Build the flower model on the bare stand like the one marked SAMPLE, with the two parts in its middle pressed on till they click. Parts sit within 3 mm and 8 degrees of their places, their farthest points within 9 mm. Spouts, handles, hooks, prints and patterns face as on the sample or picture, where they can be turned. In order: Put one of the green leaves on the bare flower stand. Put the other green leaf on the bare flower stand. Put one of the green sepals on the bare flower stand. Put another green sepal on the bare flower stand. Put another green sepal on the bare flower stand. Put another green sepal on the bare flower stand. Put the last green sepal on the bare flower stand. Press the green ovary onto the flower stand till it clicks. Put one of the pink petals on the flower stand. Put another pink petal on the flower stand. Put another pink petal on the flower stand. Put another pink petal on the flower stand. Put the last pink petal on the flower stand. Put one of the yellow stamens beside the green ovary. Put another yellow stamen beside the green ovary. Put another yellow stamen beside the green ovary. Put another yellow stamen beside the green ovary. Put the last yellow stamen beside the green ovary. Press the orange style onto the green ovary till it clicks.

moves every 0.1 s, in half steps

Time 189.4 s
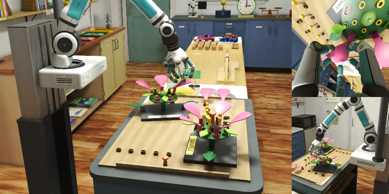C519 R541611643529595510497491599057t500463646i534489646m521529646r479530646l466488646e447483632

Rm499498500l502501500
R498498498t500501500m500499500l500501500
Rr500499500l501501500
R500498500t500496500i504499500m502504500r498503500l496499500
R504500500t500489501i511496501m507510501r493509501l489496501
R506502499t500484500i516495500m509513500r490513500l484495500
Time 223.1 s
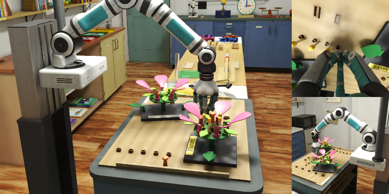C519 R561636592500600500423500436008t500489647i510497647m507510647r493510646l489496646e481513612

R496468500m491487490l515505490
R492450505
R489426511r509488491
R486400516
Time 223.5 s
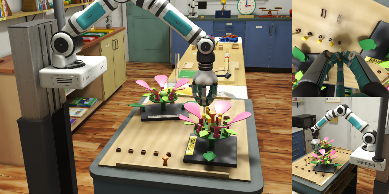C519 R559624594500600500423500436008t500489646i510497647m507510646r493510646l489496646e476507613

R480384520
R469382529
R456392543
R436420561
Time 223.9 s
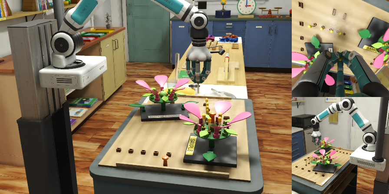C519 R552600602501600500423500436008t500489646i510497647m507510646r493510646l489496646e463494618

R415448573502502502500
R406470580l514506491
R404488579500502500500
R405524567
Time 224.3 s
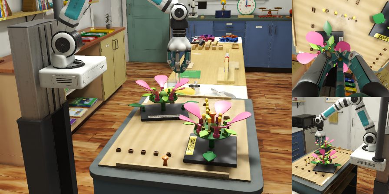C519 R532595619501600499422500437008t500489646i510497647m507510646r493510646l489496646e446482626

R411556552
R427572534502502502500
R446570518
R469552507
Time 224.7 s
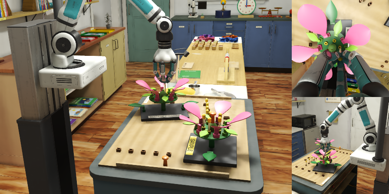C519 R518610626500600500422500438008t500489646i510497647m507510646r493510646l489496646e441480628

R484534502
R494516499
R498504498
R498498498
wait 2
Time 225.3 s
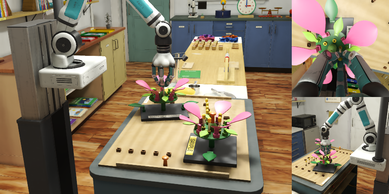C519 R517613626500600500422500438008t500489646i510497647m507510646r493510646l489496646e443481628

R496502498498500500500
R496506498
R496508498
R498508498
